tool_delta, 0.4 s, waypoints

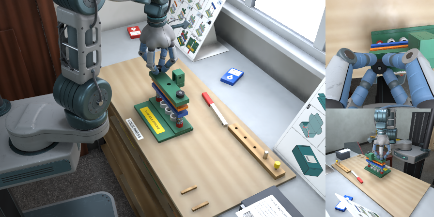R -24 650 957, 0 100 1, -41 1 -91, 22, tips 0 -20 157, 19 0 157, 0 21 157, -22 0 157. Base. Camera 826, -1 66 75, 100 2 0

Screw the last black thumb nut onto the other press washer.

R500500500500499398506t500497500i504500500m500503500r497500500
